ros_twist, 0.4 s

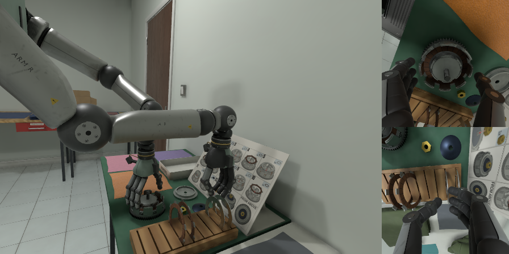R 649 -198 145, -1 0 -100, 100 1 -1, 13, tips 0 -16 145, 23 15 147, 0 15 147, -23 14 147. L 479 -9 64, 5 1 -100, 87 50 5, 120, tips 0 70 145, 23 -67 146, 0 -68 147, -23 -67 147. Base. Camera 296 -658 458, 46 86 -19, 89 -46 7

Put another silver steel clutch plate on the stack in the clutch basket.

right_twist: {linear: {x: 0.001, y: 0.000, z: -0.002}, angular: {x: 0.00, y: 0.00, z: 0.00}}
right_gripper: {position: 0.013}
right_thumb: {thumb_x: 0.000, thumb_y: 0.000, thumb_z: 0.000}
right_index: {index_x: 0.000, index_y: 0.000, index_z: 0.000}
right_middle: {middle_x: 0.000, middle_y: 0.000, middle_z: 0.000}
right_ring: {ring_x: 0.000, ring_y: 0.000, ring_z: 0.000}
left_twist: {linear: {x: 0.000, y: 0.001, z: 0.044}, angular: {x: 0.00, y: 0.00, z: 0.00}}
left_gripper: {position: 0.126}
left_thumb: {thumb_x: 0.000, thumb_y: 0.014, thumb_z: 0.000}
left_index: {index_x: 0.000, index_y: -0.011, index_z: 0.001}
left_middle: {middle_x: 0.000, middle_y: -0.009, middle_z: 0.002}
left_ring: {ring_x: 0.000, ring_y: -0.015, ring_z: 0.000}
cmd_vel: {linear: {x: 0.000, y: 0.000}, angular: {z: 0.000}}
